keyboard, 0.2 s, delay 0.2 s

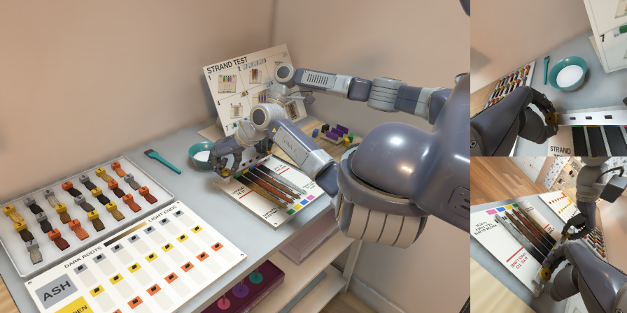R 122 634 994, 1 100 1, -58 1 -81, 20, tips 14 28 124, 24 64 125, 6 63 126, -10 40 66, -21 39 59. L -6 633 869, 0 100 0, 94 0 -35, 19, tips 16 -29 125, 24 -62 126, 6 -63 125, -10 -40 65, -22 -39 59. Base. Camera 692, 2 56 83, 100 -3 0

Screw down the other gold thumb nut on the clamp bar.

R> a1 e19 x18 thumb 2 4 -2 index 0 -3 -2 middle 0 -4 -1 ring 0 1 -2 little 1 0 -1 L> e20 x16 middle 0 2 -1 ring 0 0 -2 little 0 0 -2
